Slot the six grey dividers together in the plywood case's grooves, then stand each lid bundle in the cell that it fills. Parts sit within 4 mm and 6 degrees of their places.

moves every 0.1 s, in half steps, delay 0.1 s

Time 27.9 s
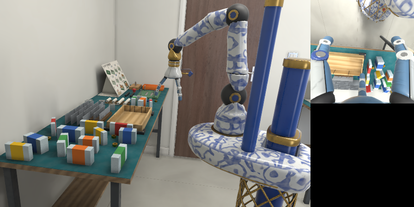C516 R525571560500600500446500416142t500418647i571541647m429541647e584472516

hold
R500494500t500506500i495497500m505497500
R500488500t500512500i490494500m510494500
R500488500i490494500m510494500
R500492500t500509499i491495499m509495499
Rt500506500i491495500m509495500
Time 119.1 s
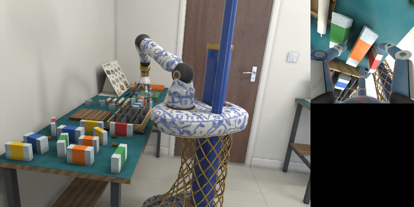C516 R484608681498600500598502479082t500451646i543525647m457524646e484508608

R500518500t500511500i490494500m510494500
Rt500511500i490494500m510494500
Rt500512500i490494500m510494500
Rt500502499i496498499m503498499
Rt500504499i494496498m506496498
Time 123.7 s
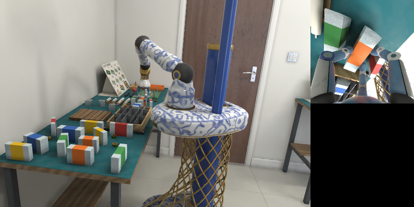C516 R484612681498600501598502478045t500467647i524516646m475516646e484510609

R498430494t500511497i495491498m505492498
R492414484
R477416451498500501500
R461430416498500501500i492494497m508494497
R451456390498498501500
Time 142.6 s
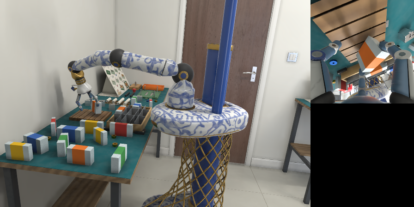C516 R404607609532593517577464553099t500437647i548526648m451527648e454530563

R497518499504500494500
R497514499
R500512500501500497500
R500508500501500497500
R500506500
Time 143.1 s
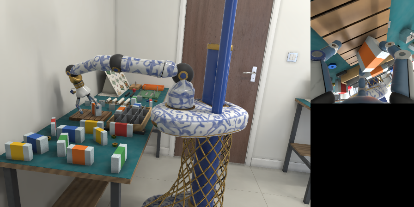C516 R404611609535592519576461552099t500437647i548526648m451527648e454535564

hold
hold
R500500500
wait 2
Ri494499500m506499500
R502498499i498500500m502500500
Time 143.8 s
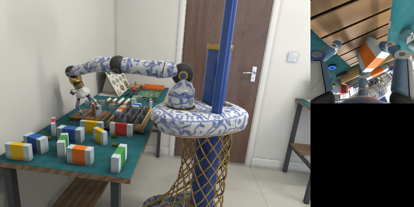C516 R404612609536591519576460552099t500437647i548526648m451527648e454536565

Rt500499500i501500500m499500500
R500494500t500498500i501501500m499501500
R498486501t500497500i502501500m498501500
R500476500t500497500i502502500m498502500
R502466499t500495500i505504500m495504500
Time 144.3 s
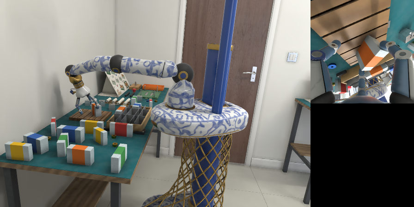C516 R404610609535592519576460552103t500435647i550526648m449527648e454535564

R503460501t500498500i506505500m495504500
R508462506496500508500i505505499m495504499
R516470511491500518500t500502500
R527478516486500528500i502502499m498502499
R534488520482500534500e528404489
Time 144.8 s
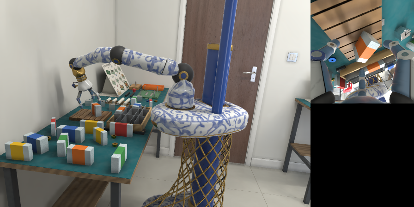C516 R407601611525596514580472554115t500433647i556532647m443532647e457518560

R536492520480500534500
R534492518482500534500
R526494515487500525500
R518496509491500518500
R508498504
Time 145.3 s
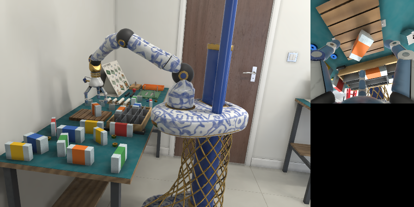C516 R413600615501600501583499556116t500434647i557533647m443533647e464502563

hold
hold
hold
R500504500t500507500i496498500m504498500
R501508502t500512500i491495500m509495500
R498510501t500512500i491495500m510494500
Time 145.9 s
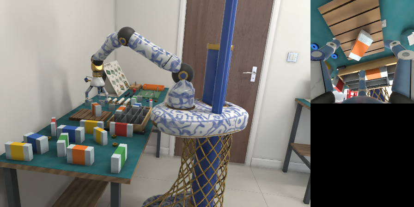C516 R413600615499600499583502556114t500435647i557532647m443533647e465500564

R498510501i490495500m510494500
R500520500t500504500i490495500m510494500
R500528500t500503500i490495500m510494500
R500526500t500505500i490494500m510494500
R500518500t500507500i490494500m510494500
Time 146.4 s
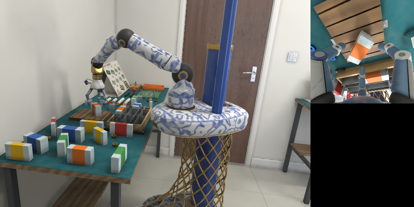C516 R413605615499600499583502556081t500448647i541524647m460523647e463504565

Rt500509500i490494500m511494500
Rt500512500i489493500m511494500
Rt500512500i490494500m510495500
Rt500513500i495497500m505497500
Rt500504499i497498499m502499499
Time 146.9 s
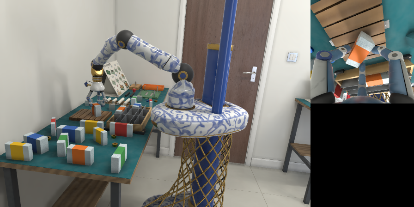C516 R413607615499600499583502556049t500463647i527515647m474515647e463504565

R500496500t500504498i494496497m506496497
R500482500t500506497i489492495m510493495
R503462501t500509498i489492496m511492496
R515442506498504501500t500509497i492494497m508494497
R532430515498512501500t500511497i496495498m505494498
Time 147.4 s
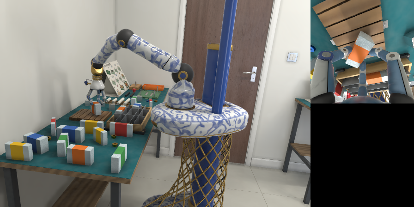C516 R414602615499600499583502555040t500464647i520513645m481513645e465500564

R561436530500526500500i498494499m502494499
R588450542500542500500t500509498i494494498m505494498
R604470552500554500500
R611486556500562500500
R606496553500560500500
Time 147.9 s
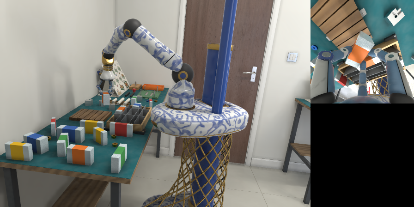C516 R433589626497600500597503525038t500464647i518513645m481513645e474488566

R596498548500552500500
R581502540499538498500
R565506531499526498500
R546512523499516498500
R528514514500508500500
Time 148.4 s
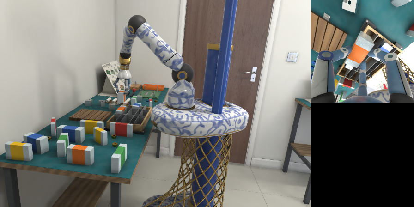C516 R453590636497600500599503489038t500464647i518513645m482513645e478485570

R513510506
hold
hold
R500500500
hold
R503502497502500499500
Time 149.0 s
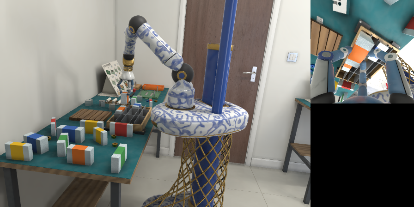C516 R457592638497600500599503486038t500464647i518513645m482513645e478486572

R504504494
R503510495
R502516499
R501522502
R500522500
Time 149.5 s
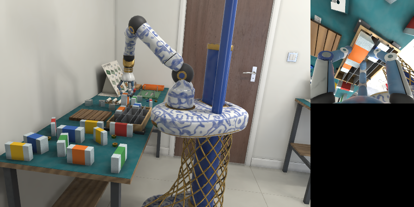C516 R458594637497600501599503486038t500464647i518513645m482513645e477486572

R500524500
R500526500
R500532500
R500536500
R500540500
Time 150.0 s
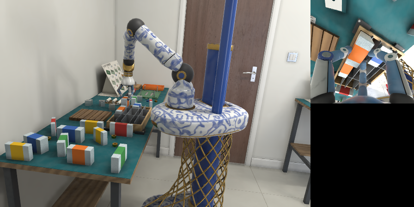C516 R458601638497600501599503486038t500464647i518513645m482513645e475490574

R500540500
R500532500
R499522498
R499512498
R500504500
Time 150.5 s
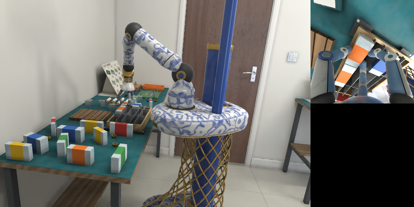C516 R458610638497600501599503486038t500464647i518513645m482513645e472494577

hold
hold
R502500499t500505499i498497499m502497499
Rt500499500i500500501m500500501
R502498499i501501500m499501500
R502494499t500499500i502501500m498501500
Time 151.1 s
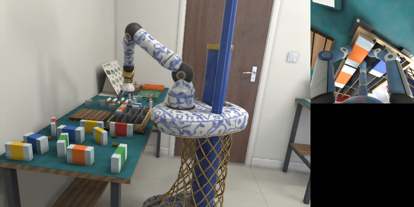C516 R458611638497600501599503486039t500463647i518513645m482513645e473494577

R502478506t500499500i503501500m497501500
R503462514t500498500i503501500m497501500
R506456536t500492500i513506501m487506501
R512462561499498498500t500487500i519509501m482509501
R517474589499496498500t500483500i522511501m478511501
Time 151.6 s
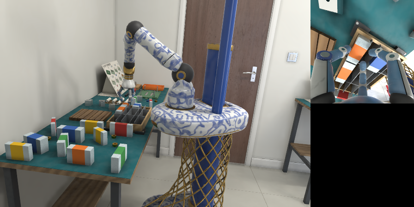C516 R459603643497600501599503486053t500457647i525517646m474517646e475492579

R522486604500494500500t500489500
R523494614500494500500t500496500i510504500
R523500614500494500500t500502500
R521502607500496500500t500504500
R519502595502496499500m499500500
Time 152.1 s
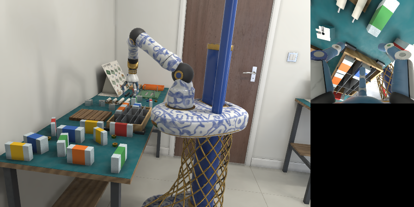C516 R464601670498600500600502491089t500446647i545526647m456526646e479505600

R516506579
R512510561501498502500
R508516542
R504520524
R501514510
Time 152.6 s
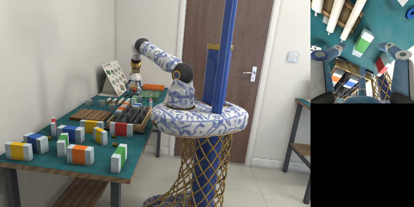C516 R467603686498600499600502493088t500448647i545526647m455526646e483514611

hold
hold
hold
R501508497t500502500i498499500m502498500
R502518499t500508500i493496500m507495500
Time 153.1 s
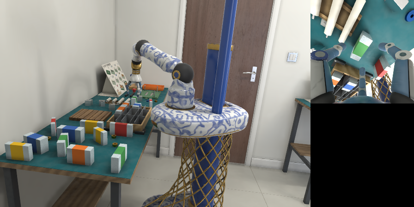C516 R467605688498600500600502493088t500448647i545526647m455526646e484516612

R502528499t500512500i490494500m510494500
R500532500502500499500t500512500i490494500m511494500
R500526500t500512500i490494500m510494500
R499516498t500513500i490494500m510494500
R500508500t500513500i489494500m510494500
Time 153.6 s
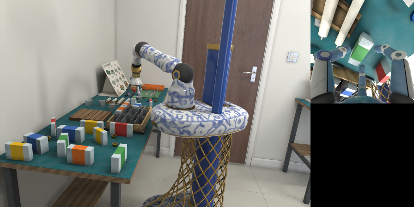C516 R468611688498600501600502493058t500464647i533519647m468518646e483519613

Ri489494500m510494500
Rt500502499i499500500m501500500
Rt500505497i498498498m503498498
Rt500509496i495495496m506495496
R500496500t500510496i492493496m508493496
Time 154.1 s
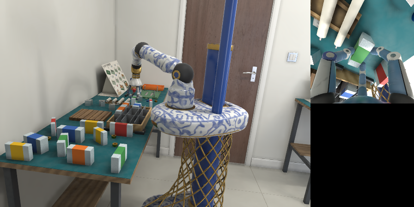C516 R468612688498600501600502493042t500471646i525516646m475516646e483519613

R500480500
R502458499t500510497i494493498m506493498
R503432495m505493498
R507416483i496493498e497448473
R520416453498502501500
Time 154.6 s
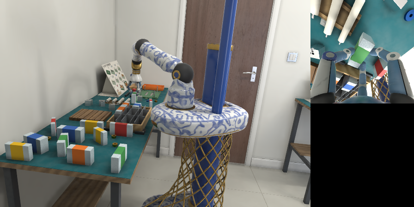C516 R468599686498600501600502493039t500471646i522515645m478515645e483511610

R536430418m504492498
R549452393500504500500
R553476381500504500500
R554492377498506501500i493495497m507495497
R554498379
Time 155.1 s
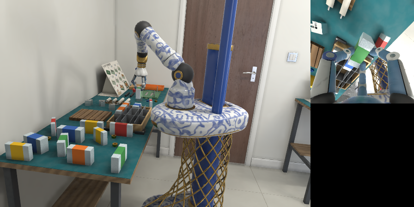C516 R479589664496600502599504490039t500471647i523514645m477514645e484491593

R554500383497504499500
R548502391497504499500
R541510408
R531518429497502499500
R519526456
